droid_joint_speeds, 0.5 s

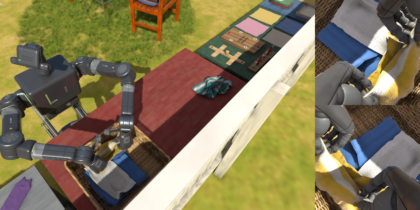R joints 116 20 -112 67 120 -74 25, 559 -74 866, -60 0 -80, 75 35 -56, 4, tips 17 35 125, 22 53 126, 4 54 125, -13 48 122, -28 49 110. L joints 115 21 -113 70 119 -72 27, 553 77 853, -60 0 -80, -76 33 56, 6, tips 19 -32 126, 22 -55 125, 4 -52 125, -13 -48 122, -28 -49 109. Torso joints 174. Base. Camera 1099 -190 1951, -42 45 -79, 72 70 2

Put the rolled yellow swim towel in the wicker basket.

[-0.15, -0.19, 0.04, -0.47, 0.09, -0.24, -0.21, 1.00, 0.000, 0.000, 0.000, 0.000, 0.000, 0.000, 0.000, 0.000, 0.000, 0.000, 0.000, 0.000, 0.000, 0.000, 0.000, -0.16, -0.19, 0.05, -0.49, 0.12, -0.27, -0.23, 1.00, 0.000, 0.000, 0.000, 0.000, 0.000, 0.000, 0.000, 0.000, 0.000, 0.000, 0.000, 0.000, 0.000, 0.000, 0.000, 0.000, 0.000, 0.000, 0.000]
